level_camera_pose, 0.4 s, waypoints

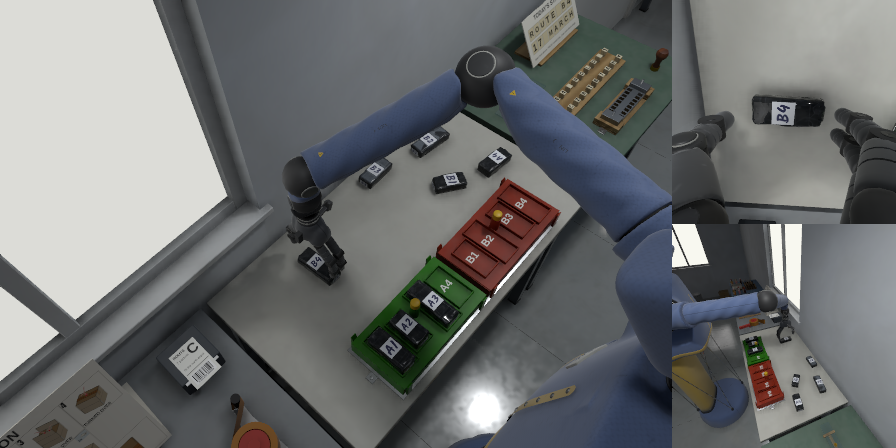R -131 1324 749, 1 100 -1, 76 -1 -65, 133, tips 0 -79 177, 15 77 178, -15 77 178. Base. Camera 1402, -5 84 54, 100 6 0
R467831437501600499576499435133t500500500i500500500m500500500 B500500500

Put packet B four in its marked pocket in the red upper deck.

R467832438500600500576500435133
